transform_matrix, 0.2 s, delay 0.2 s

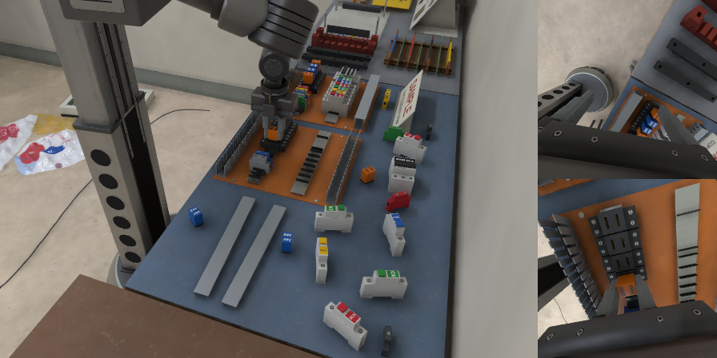R 371 -20 53, 0 0 -100, 99 -13 0, 27. L 300 460 172, 0 0 -100, 99 14 0, 110. Base. Camera 558 -937 712, -16 73 -66, 98 22 1
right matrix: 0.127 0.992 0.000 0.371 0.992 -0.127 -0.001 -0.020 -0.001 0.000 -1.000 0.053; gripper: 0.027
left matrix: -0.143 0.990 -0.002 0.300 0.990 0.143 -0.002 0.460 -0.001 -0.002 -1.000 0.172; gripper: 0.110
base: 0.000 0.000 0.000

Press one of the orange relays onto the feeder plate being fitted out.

right matrix: 0.127 0.992 0.000 0.370 0.992 -0.127 -0.002 -0.021 -0.002 0.000 -1.000 0.052; gripper: 0.040
left matrix: -0.143 0.990 -0.002 0.300 0.990 0.143 -0.001 0.460 -0.001 -0.002 -1.000 0.172
